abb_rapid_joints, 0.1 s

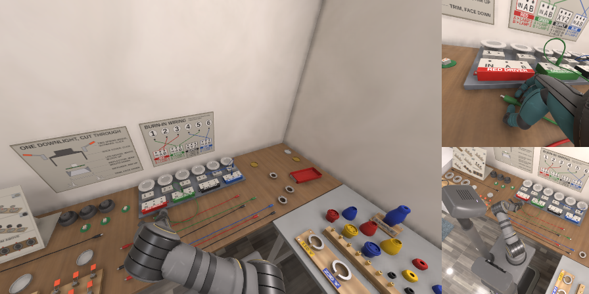R joints -59 59 -29 101 39 -15 55, 540 248 0, 31 45 -84, 83 -56 0, 11, tips 15 23 90, 15 56 91, 5 37 62. Torso joints 567. Base. Camera 20 123 756, 75 -34 -57, -42 -91 0
MoveAbsJ [-58.6,59.0,-29.4,101.4,39.4,-14.7,54.5], vmax, fine, tool0;
g_MoveTo 10.9;
Set_thumb [14.8,22.9,90.4];
Set_index [14.6,55.9,91.3];
Set_middle [5.5,36.9,61.9];
Set_torso [566.6];
Set_base [0.0,0.0,0.0];

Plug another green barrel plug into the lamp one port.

MoveAbsJ [-58.3,59.4,-29.0,101.2,39.3,-15.1,54.7], vmax, fine, tool0;
g_MoveTo 11.1;
Set_thumb [15.4,22.6,90.3];
Set_index [14.4,55.9,91.0];
Set_middle [5.5,36.9,62.0];
Set_base [0.0,-0.1,0.0];
